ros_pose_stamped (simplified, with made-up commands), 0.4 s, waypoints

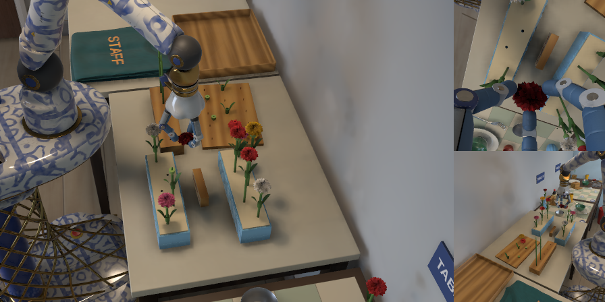R 295 -331 257, 0 0 -100, 90 -43 0, 36, tips 0 -25 147, 23 13 146, -23 14 146. Base. Camera -184 -1195 1225, 40 57 -72, 84 -54 4
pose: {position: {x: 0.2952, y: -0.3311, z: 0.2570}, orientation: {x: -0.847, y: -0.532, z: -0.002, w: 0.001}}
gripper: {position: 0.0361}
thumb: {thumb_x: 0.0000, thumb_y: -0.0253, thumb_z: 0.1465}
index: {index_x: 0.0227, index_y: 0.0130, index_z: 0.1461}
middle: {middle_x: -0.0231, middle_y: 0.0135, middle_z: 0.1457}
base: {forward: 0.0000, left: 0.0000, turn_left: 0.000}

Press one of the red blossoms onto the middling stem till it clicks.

pose: {position: {x: 0.2376, y: -0.3737, z: 0.2697}, orientation: {x: -0.847, y: -0.532, z: 0.001, w: 0.001}}
gripper: {position: 0.0211}
thumb: {thumb_x: 0.0000, thumb_y: -0.0223, thumb_z: 0.1455}
index: {index_x: 0.0196, index_y: 0.0119, index_z: 0.1450}
middle: {middle_x: -0.0211, middle_y: 0.0115, middle_z: 0.1458}
base: {forward: 0.0001, left: 0.0000, turn_left: 0.000}
